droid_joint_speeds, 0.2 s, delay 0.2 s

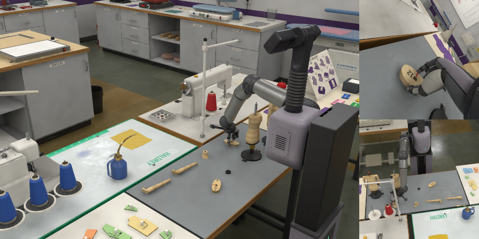R joints 105 8 -4 79 105 40 -40, 524 -336 778, 1 -7 -100, 13 -99 8, 25, tips 13 12 104, 13 63 105, 5 37 57, -8 34 52. Torso joints 779. Base. Camera -482 1240 1795, 60 -68 -43, -75 -66 0

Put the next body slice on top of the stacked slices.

[0.38, 0.06, 0.10, 0.14, 0.48, 0.52, 0.01, 0.88, 0.000, 0.000, 0.000, 0.000, 0.000, 0.000, 0.000, 0.000, -0.007, 0.000, 0.000, -0.009, 0.000, 0.000, 0.000, 0.00]
